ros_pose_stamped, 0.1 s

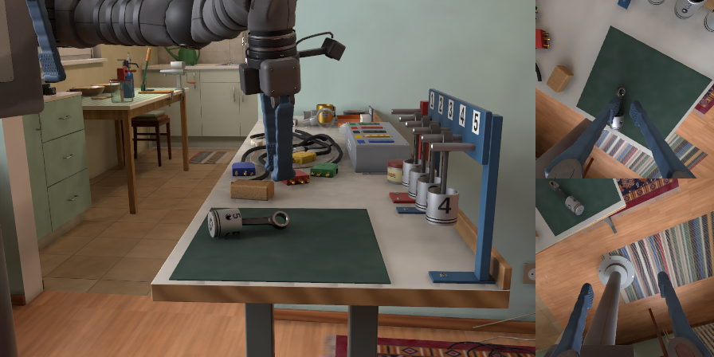R 400 -115 1125, 0 0 -100, 19 -98 0, 124. L 665 103 988, -5 19 -98, 69 -70 -17, 21. Camera 1047 -579 1165, -49 84 -24, 86 50 -2
right_pose: {position: {x: 0.3995, y: -0.1152, z: 1.1247}, orientation: {x: -0.996, y: -0.093, z: 0.000, w: 0.000}}
right_gripper: {position: 0.1240}
left_pose: {position: {x: 0.6652, y: 0.1034, z: 0.9882}, orientation: {x: -0.922, y: -0.374, z: -0.011, w: 0.097}}
left_gripper: {position: 0.0211}

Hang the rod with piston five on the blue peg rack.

left_pose: {position: {x: 0.6470, y: 0.0994, z: 0.9699}, orientation: {x: -0.911, y: -0.395, z: 0.090, w: 0.080}}
